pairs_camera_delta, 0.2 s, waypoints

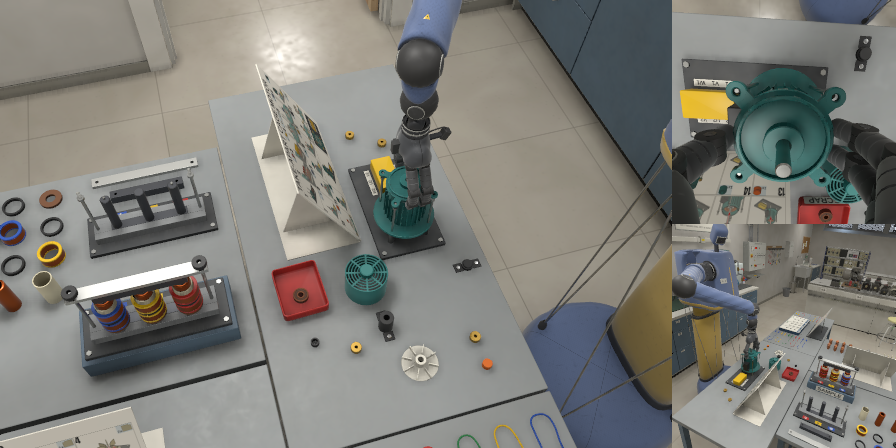R 169 -98 1481, 1 57 82, 26 79 -55, 96, tips 0 -61 177, 15 57 178, -15 57 178. Base. Camera 1357, 0 -56 -83

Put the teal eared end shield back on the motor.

position x=+0 y=+4 z=+6 rotation rx=+0.0 ry=+0.0 rz=+0.0 grip=-15 thumb thumb_x=+0 thumb_y=+18 thumb_z=+0 index index_x=+0 index_y=-13 index_z=+0 middle middle_x=+0 middle_y=-14 middle_z=+0
